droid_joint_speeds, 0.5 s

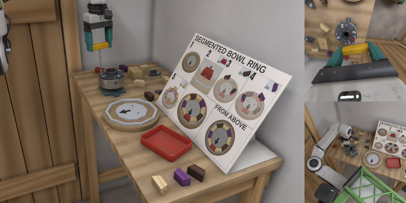R joints -19 107 88 97 -107 -90 -117, 715 -250 194, 0 0 -100, -62 79 0, 75. Torso joints 357. Base. Camera -337 -327 527, 87 -11 -48, -11 -99 4

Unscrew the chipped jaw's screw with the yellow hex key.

[0.02, -0.11, -0.10, -0.01, 0.09, -0.11, 2.03, 0.31, 0.002, 0.000, 0.000, 0.000]
